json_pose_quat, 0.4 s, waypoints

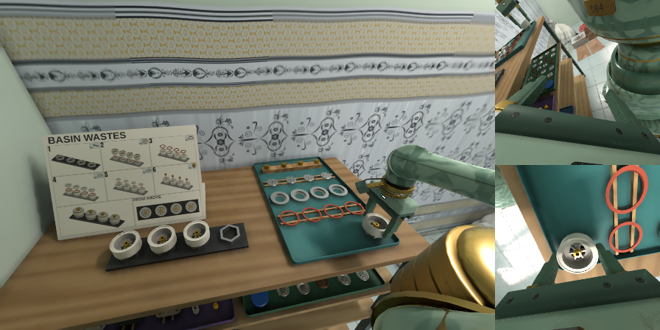R 207 -608 44, 0 0 -100, 85 -53 0, 67. L 272 37 -18, -35 -82 -45, -53 57 -63, 110. Base. Head -43 33. Camera 169 -61 504, 61 -57 -54, -68 -73 0
{"right": {"position": [0.207, -0.608, 0.044], "rotation": [0.000, -0.874, -0.486, 0.002], "gripper": 0.067}, "left": {"position": [0.272, 0.037, -0.018], "rotation": [0.293, 0.164, -0.836, 0.434], "gripper": 0.110}, "base": [0.000, 0.000, 0.000], "head": [-0.749, 0.575]}

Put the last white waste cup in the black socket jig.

{"right": {"position": [0.208, -0.607, 0.066], "gripper": 0.057}}
